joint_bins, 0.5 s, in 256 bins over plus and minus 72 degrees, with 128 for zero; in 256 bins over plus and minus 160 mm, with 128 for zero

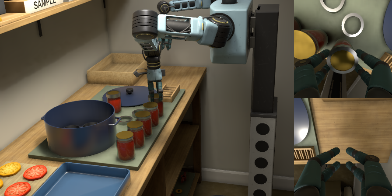R joints 98 77 -100 102 -89 87 -65, 448 -395 209, 0 0 -100, -1 -100 0, 13, tips 19 -14 131, 19 14 131, -19 14 131, -19 -14 131. L joints 108 35 -128 123 89 -59 -164, 362 115 118, 0 0 -100, 39 -92 0, 53, tips 20 33 130, 19 -35 131, -19 -36 131, -19 33 131. Torso joints 798. Base. Camera -148 1719 777, 30 -88 -37, -95 -30 -6

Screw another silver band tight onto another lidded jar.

128 128 128 128 128 128 128 28 128 128 128 128 128 128 128 128 128 128 128 128 129 129 130 129 130 126 166 145 129 146 131 128 101 134 128 101 133 128 154 134 128 128 128 128
